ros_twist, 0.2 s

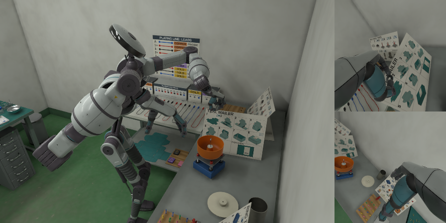R 348 -579 574, 0 0 -100, 100 0 0, 119, tips 21 -14 152, 30 130 154, 6 130 155. L 623 94 292, 3 -4 -100, -84 -54 0, 9, tips 25 -36 135, 27 -76 135, 9 -56 79. Base. Camera 460 -1360 1127, -11 86 -51, 99 11 -3

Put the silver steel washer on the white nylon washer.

right_twist: {linear: {x: 0.000, y: 0.000, z: 0.000}, angular: {x: 0.00, y: 0.00, z: 0.00}}
right_gripper: {position: 0.119}
right_thumb: {thumb_x: 0.000, thumb_y: 0.000, thumb_z: 0.000}
right_index: {index_x: 0.000, index_y: 0.000, index_z: 0.000}
right_middle: {middle_x: 0.000, middle_y: 0.000, middle_z: 0.000}
left_twist: {linear: {x: -0.045, y: -0.238, z: 0.015}, angular: {x: -0.03, y: -0.01, z: -0.16}}
left_gripper: {position: 0.000}
left_thumb: {thumb_x: 0.003, thumb_y: -0.004, thumb_z: -0.005}
left_index: {index_x: 0.000, index_y: 0.000, index_z: 0.000}
left_middle: {middle_x: 0.000, middle_y: 0.000, middle_z: 0.000}
cmd_vel: {linear: {x: 0.000, y: 0.000}, angular: {z: 0.00}}
